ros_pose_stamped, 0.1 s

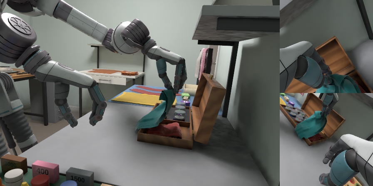R 480 -349 905, 16 6 -98, 94 30 17, 30, tips 22 33 153, 30 83 154, 5 83 154. L 749 -138 966, 23 -5 -97, -95 18 -23, 0, tips 21 -47 154, 30 -64 155, 6 -61 155. Camera 648 -844 1096, -3 98 -22, 100 5 6
right_pose: {position: {x: 0.4804, y: -0.3493, z: 0.9052}, orientation: {x: 0.588, y: 0.804, z: 0.072, w: 0.049}}
right_gripper: {position: 0.0302}
right_thumb: {thumb_x: 0.0220, thumb_y: 0.0326, thumb_z: 0.1533}
right_index: {index_x: 0.0300, index_y: 0.0829, index_z: 0.1545}
right_middle: {middle_x: 0.0055, middle_y: 0.0834, middle_z: 0.1544}
left_pose: {position: {x: 0.7487, y: -0.1383, z: 0.9658}, orientation: {x: -0.633, y: 0.765, z: -0.092, w: 0.074}}
left_gripper: {position: 0.0000}
left_thumb: {thumb_x: 0.0209, thumb_y: -0.0467, thumb_z: 0.1543}
left_index: {index_x: 0.0304, index_y: -0.0643, index_z: 0.1554}
left_middle: {middle_x: 0.0059, middle_y: -0.0613, middle_z: 0.1549}

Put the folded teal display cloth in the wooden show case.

right_pose: {position: {x: 0.4805, y: -0.3493, z: 0.9051}, orientation: {x: 0.588, y: 0.804, z: 0.072, w: 0.049}}
right_gripper: {position: 0.0304}
right_thumb: {thumb_x: 0.0214, thumb_y: 0.0320, thumb_z: 0.1540}
right_index: {index_x: 0.0300, index_y: 0.0837, index_z: 0.1540}
right_middle: {middle_x: 0.0055, middle_y: 0.0835, middle_z: 0.1544}
left_pose: {position: {x: 0.7603, y: -0.1410, z: 0.9621}, orientation: {x: -0.631, y: 0.763, z: -0.106, w: 0.085}}
left_gripper: {position: 0.0004}
left_thumb: {thumb_x: 0.0227, thumb_y: -0.0639, thumb_z: 0.1490}
left_index: {index_x: 0.0291, index_y: -0.0510, index_z: 0.1506}
left_middle: {middle_x: 0.0063, middle_y: -0.0570, middle_z: 0.1527}
